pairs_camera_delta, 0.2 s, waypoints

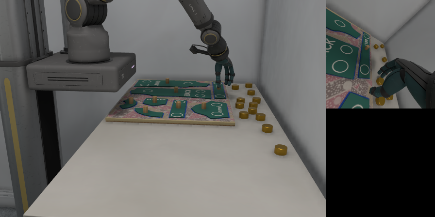R 216 -90 1211, 0 95 31, 69 -22 69, 39, tips 12 14 105, 18 65 106, 4 65 106. Base. Camera 365, 0 -95 -31

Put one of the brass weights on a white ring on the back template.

position x=+68 y=+47 z=-79 rotation rx=-0.3 ry=+17.8 rz=+5.4 grip=-1 thumb thumb_x=+0 thumb_y=+0 thumb_z=+0 index index_x=+0 index_y=+0 index_z=+0 middle middle_x=+0 middle_y=+0 middle_z=+0 | base forward=+0 left=+0 turn_left=+0.0
